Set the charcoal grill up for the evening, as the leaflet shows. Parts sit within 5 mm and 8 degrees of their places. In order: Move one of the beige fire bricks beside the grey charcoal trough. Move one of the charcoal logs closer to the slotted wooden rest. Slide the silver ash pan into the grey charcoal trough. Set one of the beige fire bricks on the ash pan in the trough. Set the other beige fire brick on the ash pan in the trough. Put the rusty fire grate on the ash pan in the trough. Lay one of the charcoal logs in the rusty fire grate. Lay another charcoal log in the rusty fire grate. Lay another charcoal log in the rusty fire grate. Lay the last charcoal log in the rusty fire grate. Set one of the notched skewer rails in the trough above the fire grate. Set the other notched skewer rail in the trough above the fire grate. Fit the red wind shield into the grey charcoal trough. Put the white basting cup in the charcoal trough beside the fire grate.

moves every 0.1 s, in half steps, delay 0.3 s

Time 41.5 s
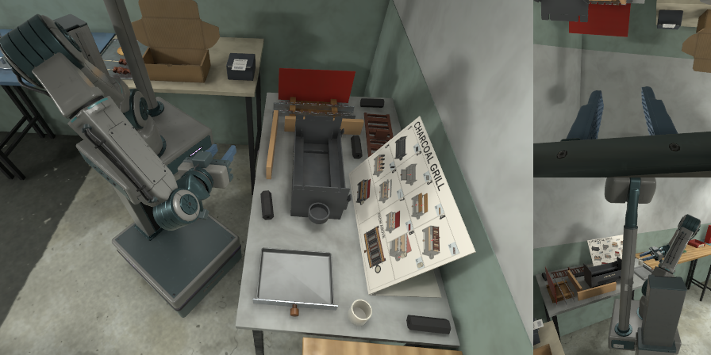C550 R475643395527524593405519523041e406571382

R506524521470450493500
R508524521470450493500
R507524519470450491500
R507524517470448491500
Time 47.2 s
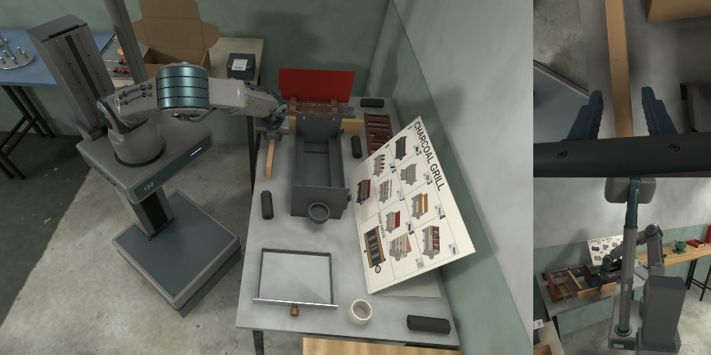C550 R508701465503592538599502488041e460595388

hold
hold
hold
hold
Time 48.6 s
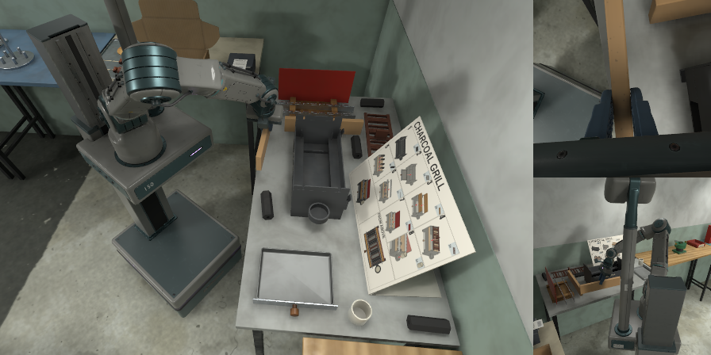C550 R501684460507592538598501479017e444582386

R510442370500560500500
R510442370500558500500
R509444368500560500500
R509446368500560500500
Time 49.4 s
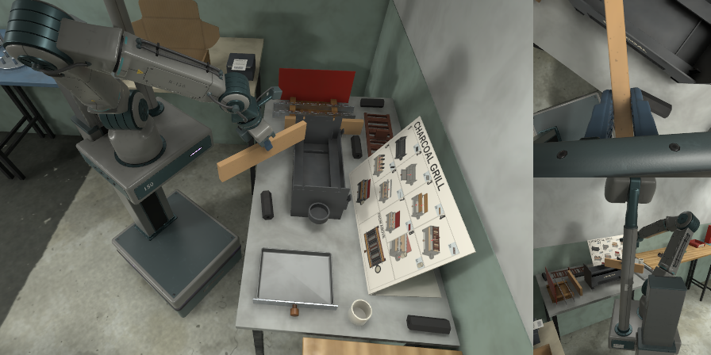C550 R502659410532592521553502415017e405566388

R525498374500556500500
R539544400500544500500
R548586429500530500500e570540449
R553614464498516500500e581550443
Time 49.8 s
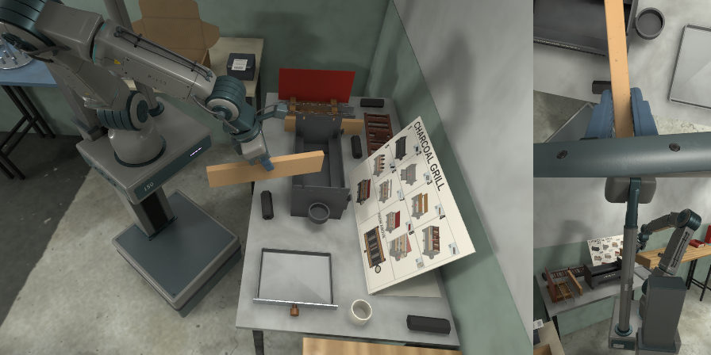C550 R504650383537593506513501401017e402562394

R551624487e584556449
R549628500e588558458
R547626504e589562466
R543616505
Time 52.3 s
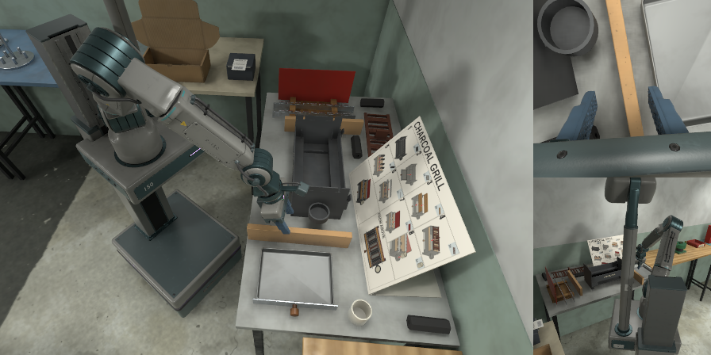C550 R515690370534594494475503403054e431576385

R468510548511556514500e520486545
R468510548511554514500
R468508548510554512500
R466510549512554512500
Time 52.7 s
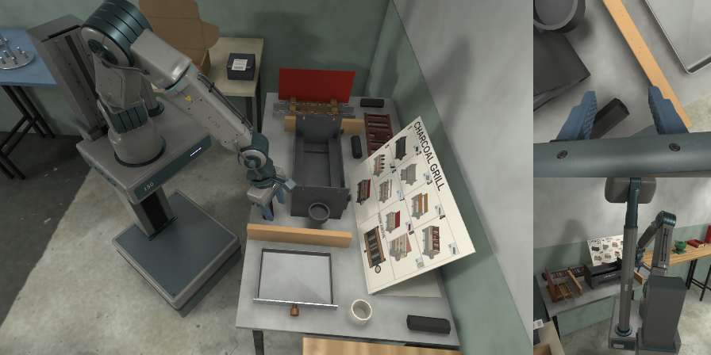C550 R507691380523597492441507420054e435570397

R468510550512554512500
R468510550513554514500
R476512549511554514500
R499528541510548512500
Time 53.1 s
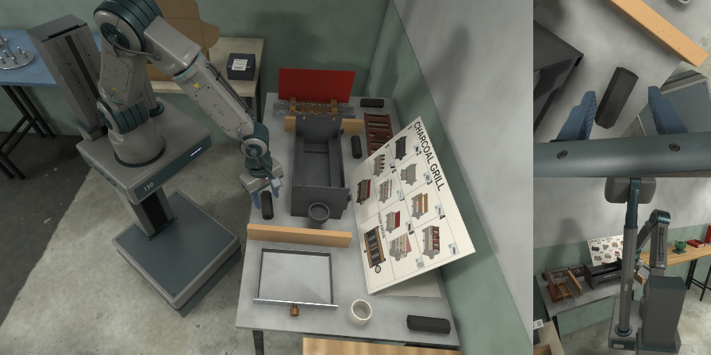C550 R501693390512599493414506449054e439568405

R524544532508538509500
R537542516505522505500
R532530507
R518514501
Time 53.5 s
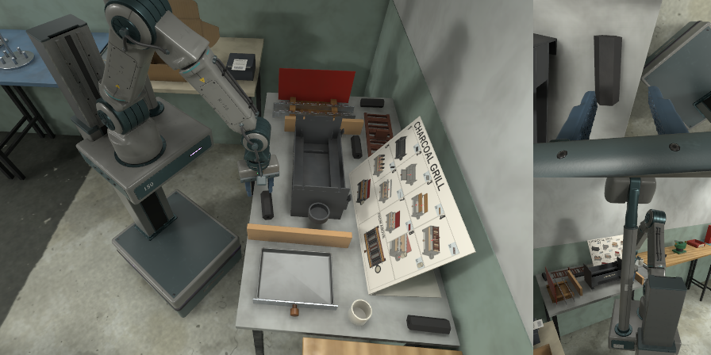C550 R497696400501600499401501484054e443568409

hold
hold
hold
hold
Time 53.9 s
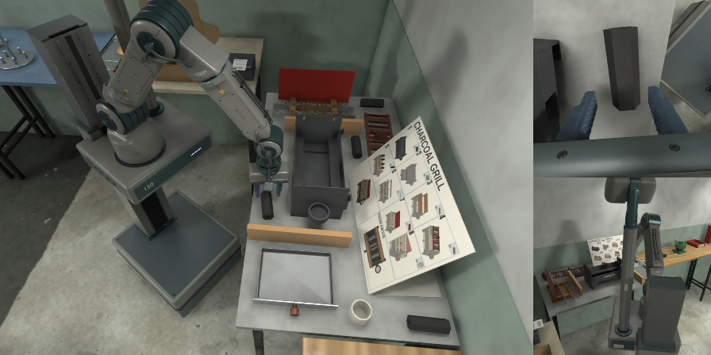C550 R503703402499600501400499494054e451574408

R495506485499500506500
R491516473496502513500
R493528471
R497534480499500504500
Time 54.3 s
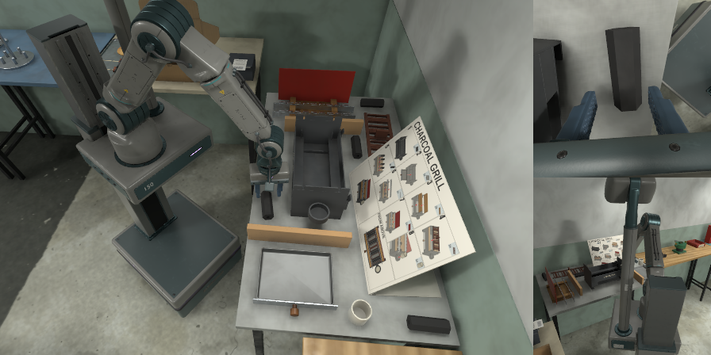C550 R503703402499600501400499494054e451574408

R498530488
R499522494
R500512498
R500504500
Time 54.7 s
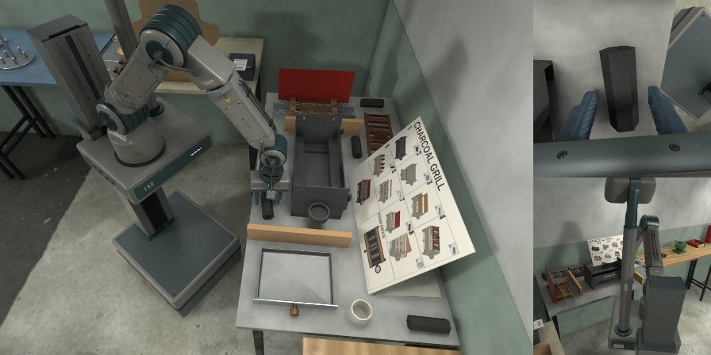C550 R502708397493600499400493494054e455578406

hold
R498500502500500500476
hold
R500500500
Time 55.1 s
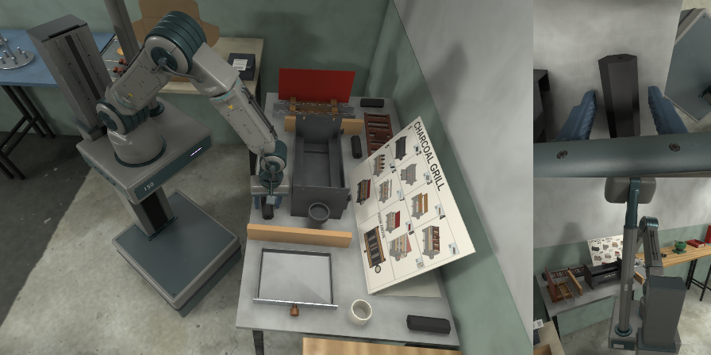C550 R502711396493600499400493494054e457580405

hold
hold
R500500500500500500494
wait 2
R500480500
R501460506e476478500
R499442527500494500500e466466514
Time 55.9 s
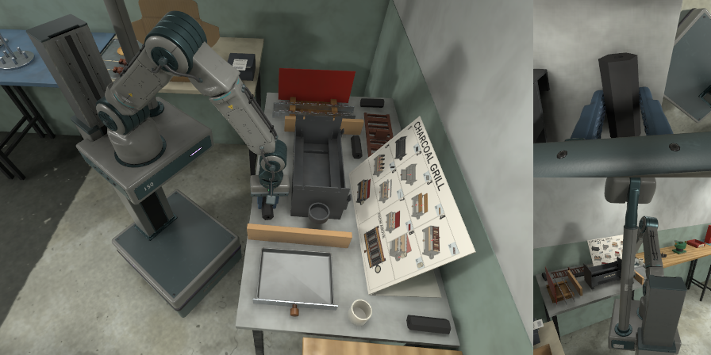C550 R502711396493600499400493494035e457580405

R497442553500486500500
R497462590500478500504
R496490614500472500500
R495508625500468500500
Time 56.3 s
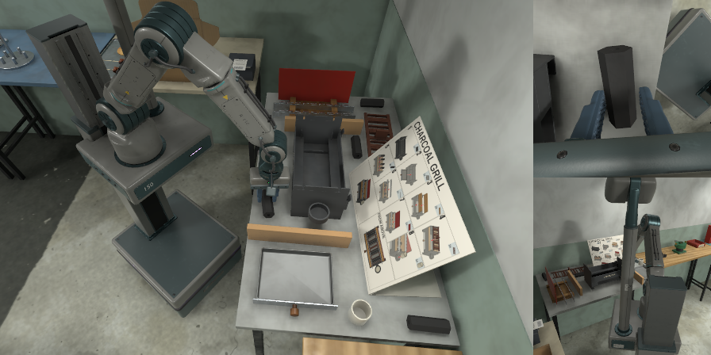C550 R501703400493600499401493492036e453576406

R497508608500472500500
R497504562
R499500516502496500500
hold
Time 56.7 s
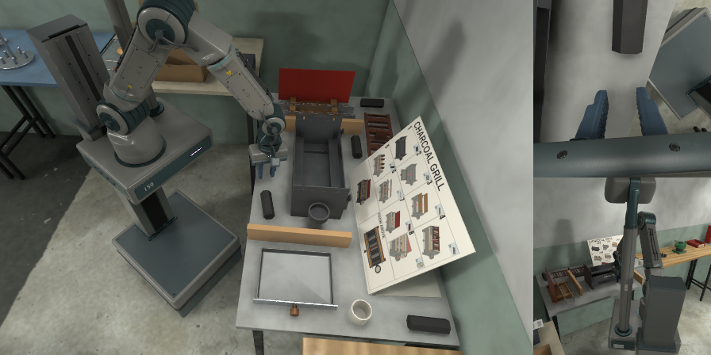C550 R501700422493600497404493472030e452572417

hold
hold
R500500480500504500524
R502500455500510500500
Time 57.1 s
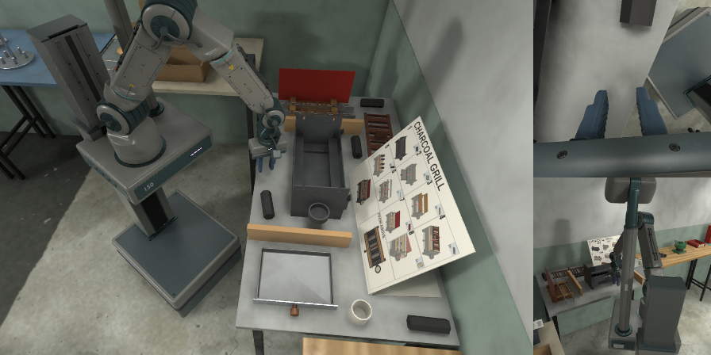C550 R501700427494600498405493468030e453571420

R503500424500516500500
R504502406500520500500
R506502393500522500500
R504506396500522502500
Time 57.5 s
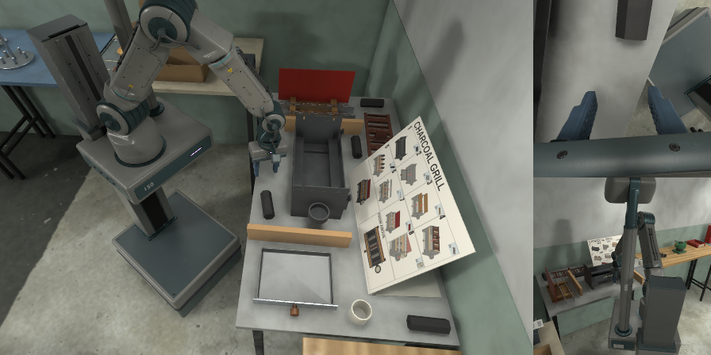C550 R501700421494600498404493473054e453572418

R503520422500516502500
R502534455500508500500
R501540484
R499538496
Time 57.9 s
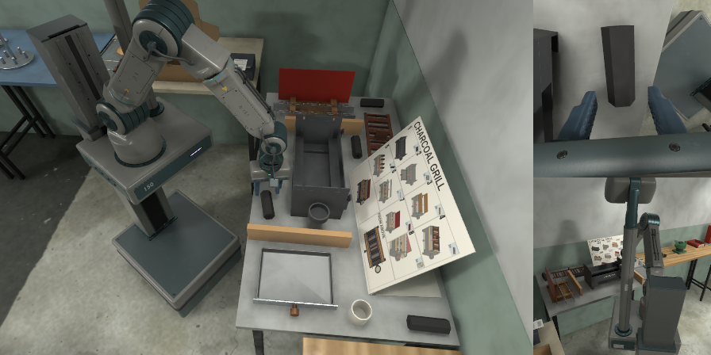C550 R502701400493600499401493487054e452574409

R498534500
R498528500
R500516500
hold
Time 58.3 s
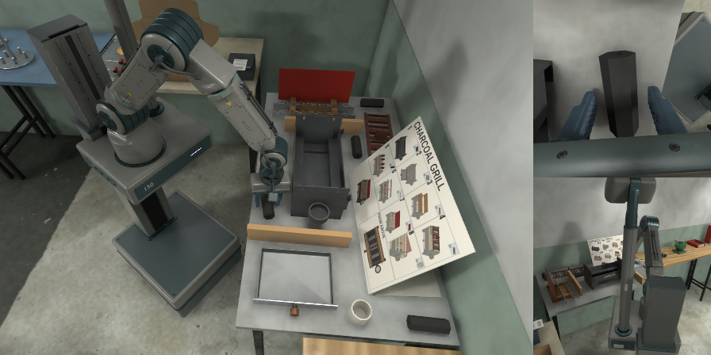C550 R502709397493600500401493489054e455579405

hold
R500500500500500500476
hold
hold
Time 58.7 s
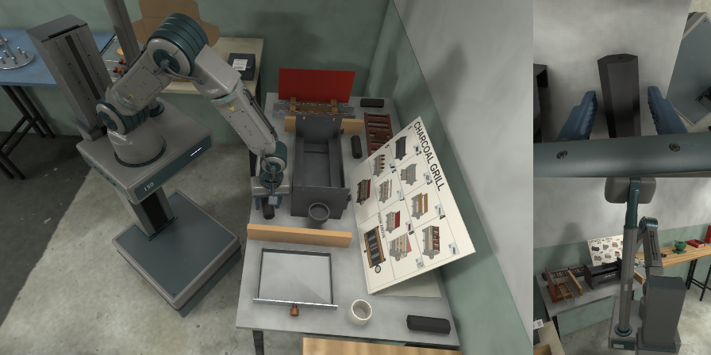C550 R502712397493600499401493489054e458581405

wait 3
R500480502
R499460506
R499440527500494500500
R497436553500488500500e467460530
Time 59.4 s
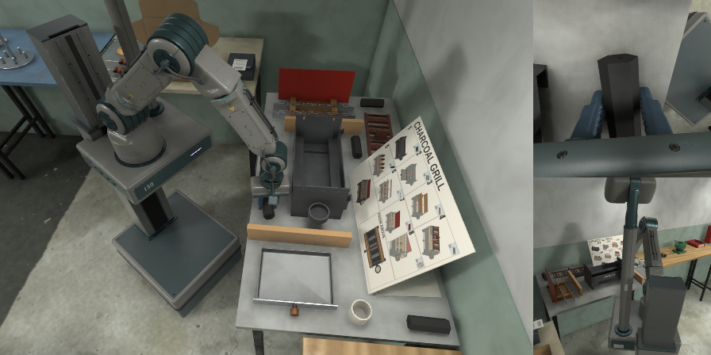C550 R502712397493600499401493489035e458581405

R499454589500480500500e479466542
R496480614500474500500e496480549
R496496629500470500500
R495498631500470500500
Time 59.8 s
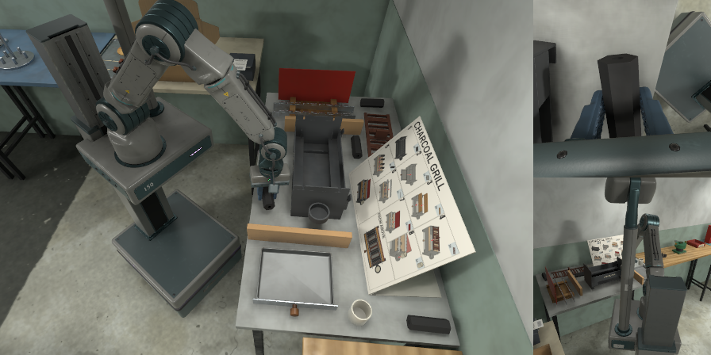C550 R502702402493600499401493485035e452574409

R494498629500470500500
R494498627502470500500
R494500629502470502500
R496500627500470502500
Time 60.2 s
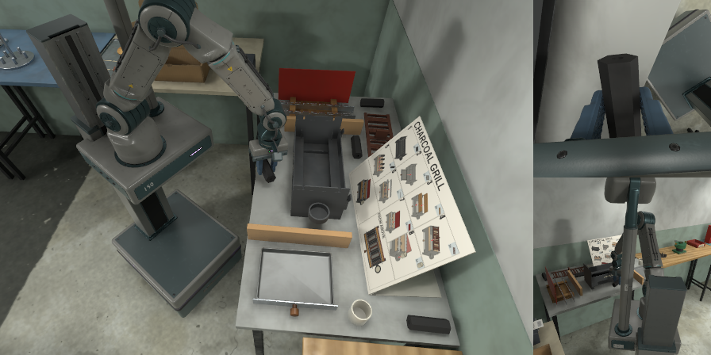C550 R501699427493600497406493466035e453571420

R506510625500470500500
R518522617500472500500
R535540583502480500500e553546537
R547550547502488500500e556554521
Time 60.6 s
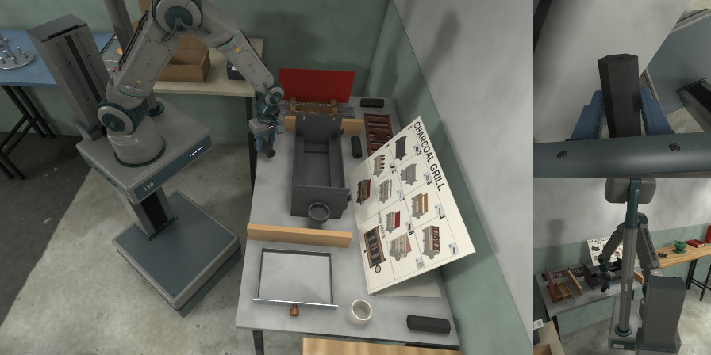C550 R500699453493600496416492447035e456572432

R537544516e544544509
R523532504e527528505
R508520501500500498500e515516503
R502518498500500500510
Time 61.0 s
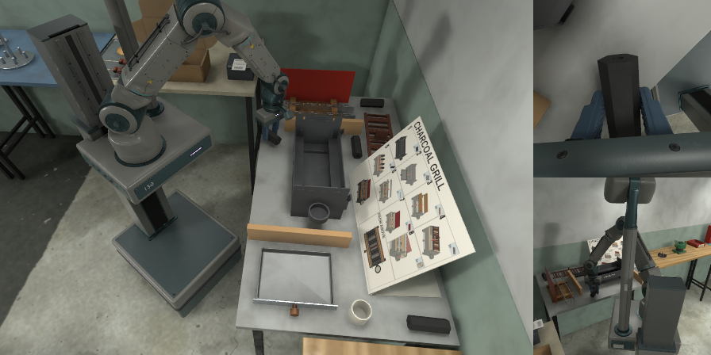C550 R507706471494600496424492435035e466580441

R500510498500500500508
hold
hold
hold
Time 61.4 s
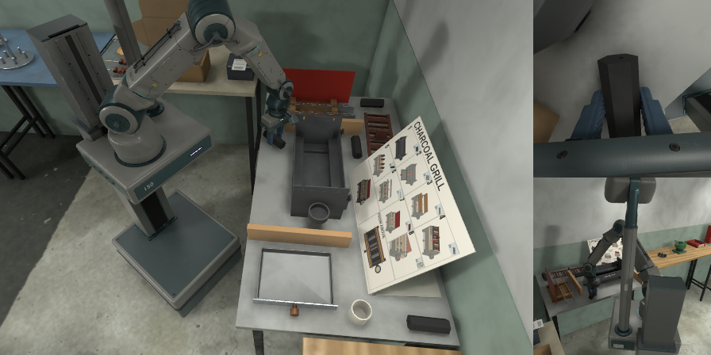C550 R510712472494600496425493435040e470584442

hold
R500476500
R499450496500498500500
R499422482502492498500
R497414460503482495500
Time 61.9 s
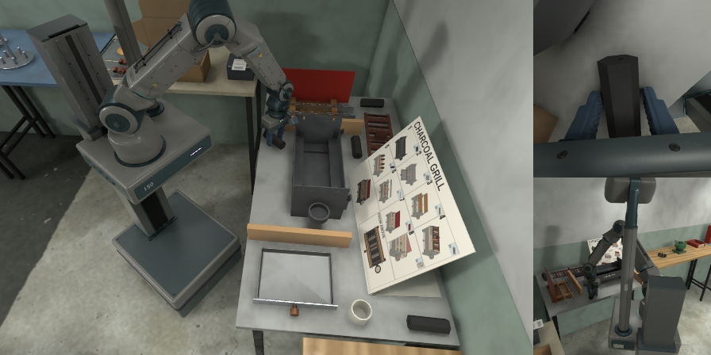C550 R510712471494600496425493435043e470585442

R496434421505468491500
R493464392506456489481
R490486376506450489500
R490492374508448488500
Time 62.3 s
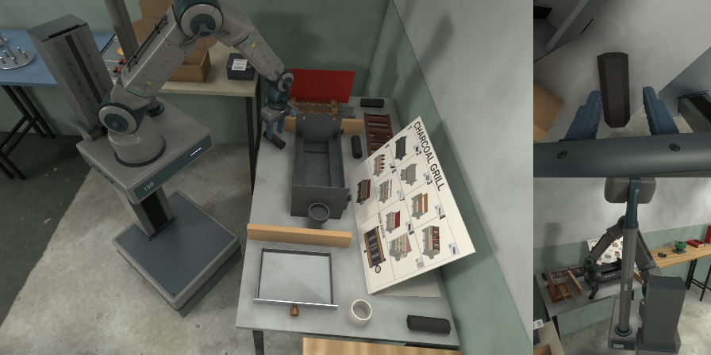C550 R510699468496600496429495430043e462576437

R490492374508446486500
R492492373508446486500e445498394
R490492374506446487500e442508390
R490494374506446487500
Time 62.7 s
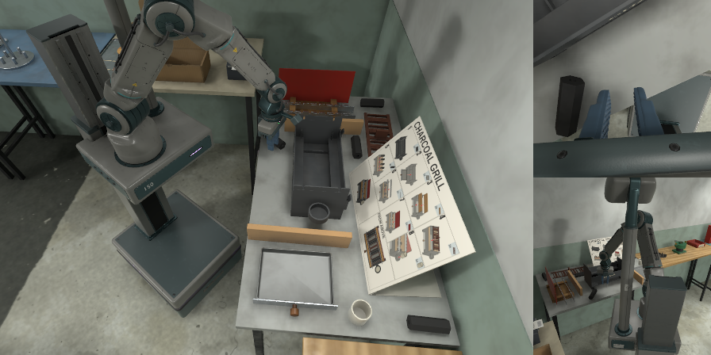C550 R508694445505600501455503411024e451570421

R490494374508446486500
R490492374508448486500
R490494374507448484500
R490494374505446485500
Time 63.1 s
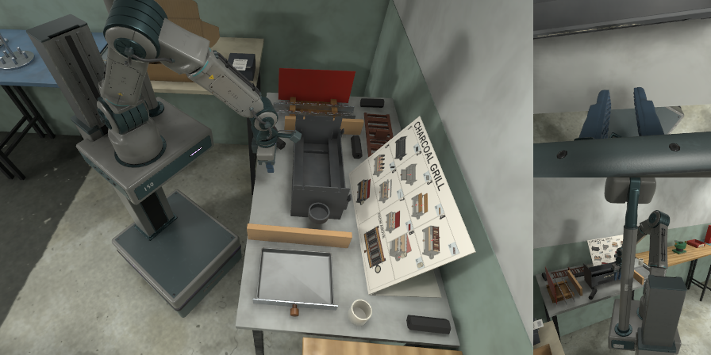C550 R505692419513599509492510401024e440571399

R490494374505446485500
R488494374506446487500e428584403
R488494376508446486500
R488494374506446487500
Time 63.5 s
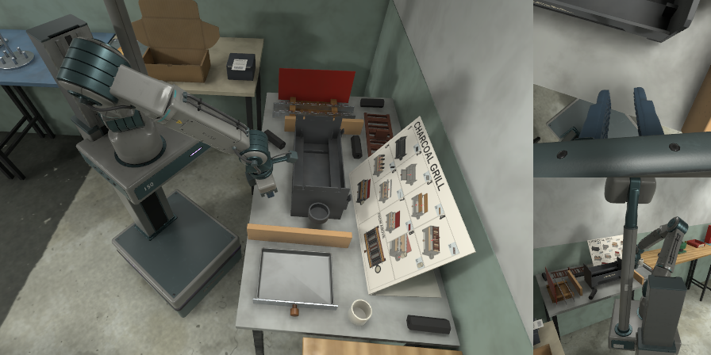C550 R503691394517597519530513406024e424580376

R488494376506448487500
R486494376505448485500
R486496376505446485500
R486496375506446487500
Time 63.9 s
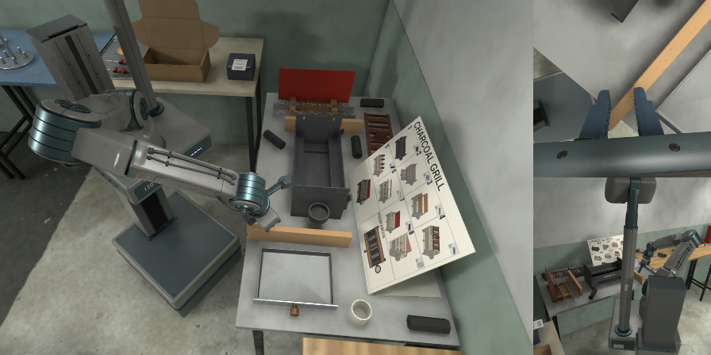C550 R500690368517594530564513424024e411598358

R488496374506446487500
R488498376506448487500
R488510386504452487500
R492522406502458489500
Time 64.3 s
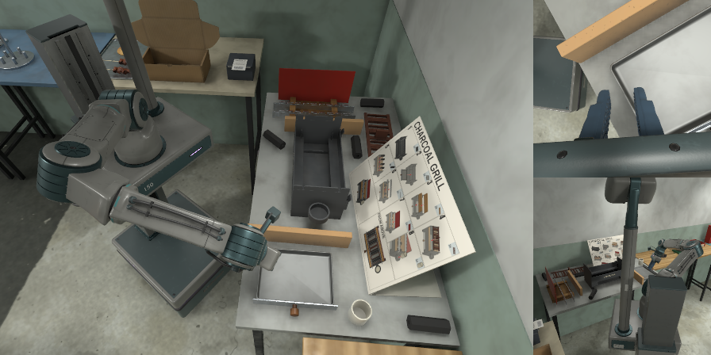C550 R497688342513591540588508454024e410615350

R496534442501472496500
R500534476
R501522496498496500500
hold
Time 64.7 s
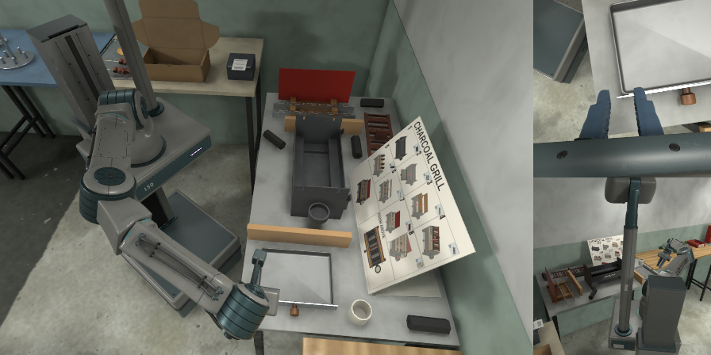C550 R494690319506588547599501486024e424630349

hold
hold
hold
hold
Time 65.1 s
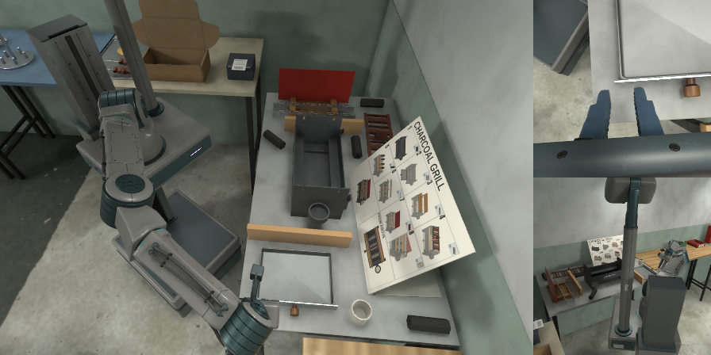C550 R493694316504588548600500492024e429635350

hold
Re505488503
Re512476508
Re516470511
R500500500e516472511
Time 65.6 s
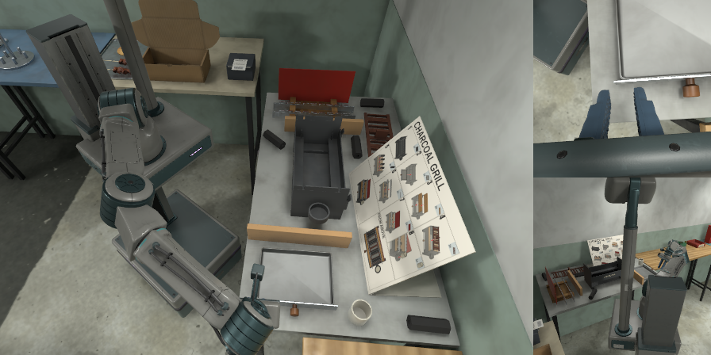C550 R494694316504588547600500491024e429635350

Re519474513
Re520476513
R500500500e523478514
Re523480514
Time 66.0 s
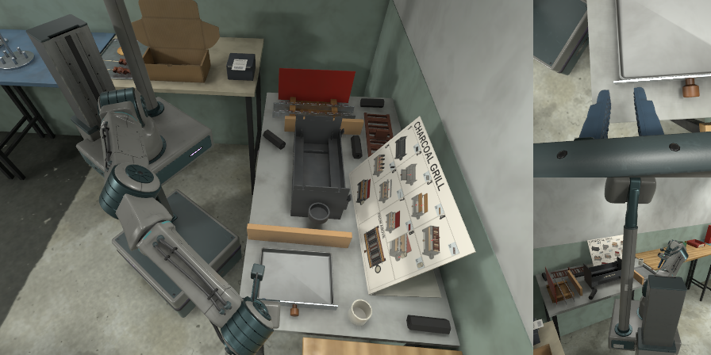C550 R494694316504588547600500492024e432630351

Re523482516
Re525484516
R500500500e525486516
Re527490518
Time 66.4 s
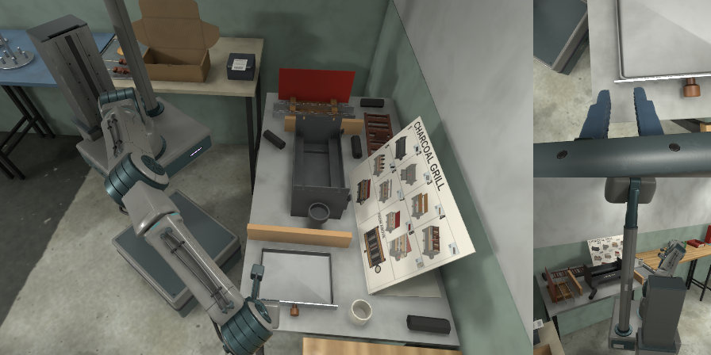C550 R494695316504588547600500491024e436625354

Re525490518
hold
R498500500
hold
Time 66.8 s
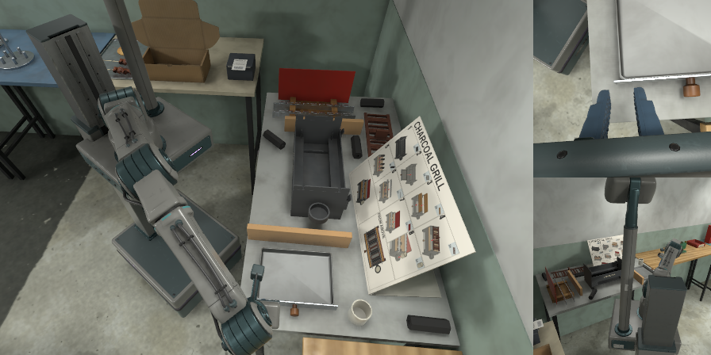C550 R494695316504588547600500492024e441623358

hold
R500500502502500500500
R500508510510502498500
R500518522518502499500
R501534538522502498500
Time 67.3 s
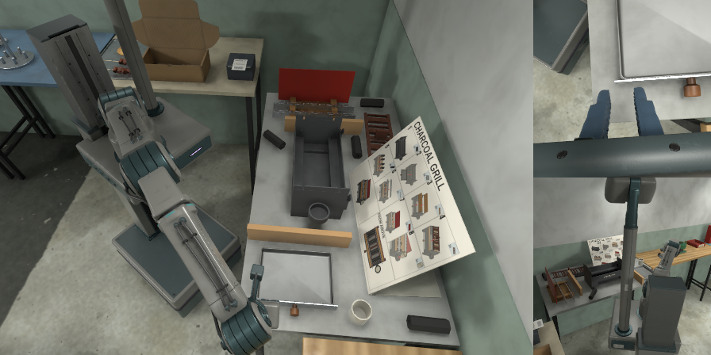C550 R494694316504588547600500492024e443622359

R502544548522502498500
R502546544516502499500
R502542534
R503534528502500500500
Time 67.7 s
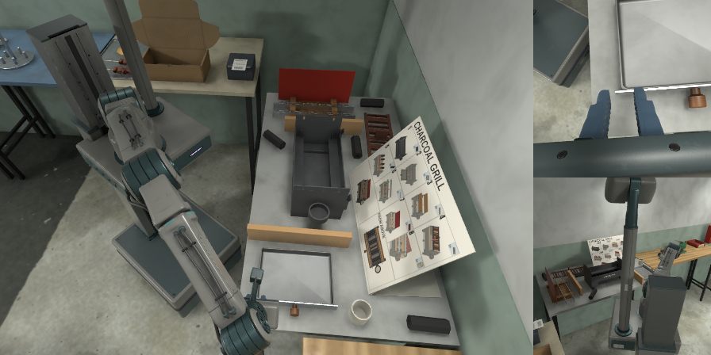C550 R494698320505583556600500491024e442626357

R502528524
R501520516
R500514512
hold
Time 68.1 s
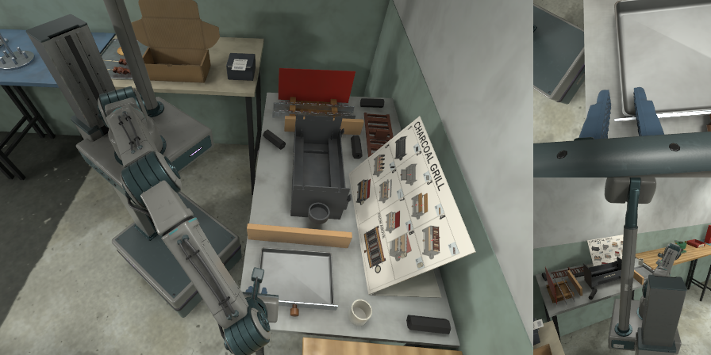C550 R494707328506579562599500490024e442627357

R500502502
hold
R500500500500500500476
hold
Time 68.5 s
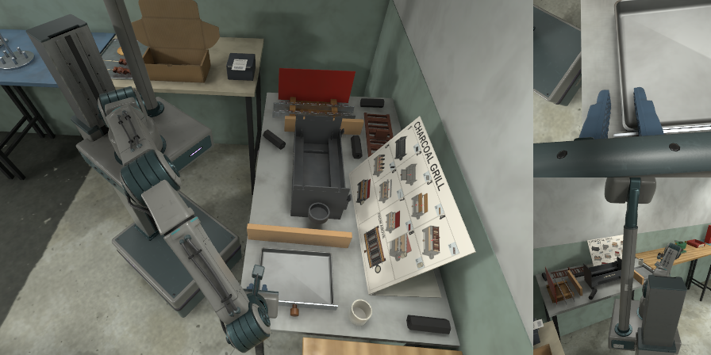C550 R495710331506578562599500490024e442626357

hold
hold
hold
hold
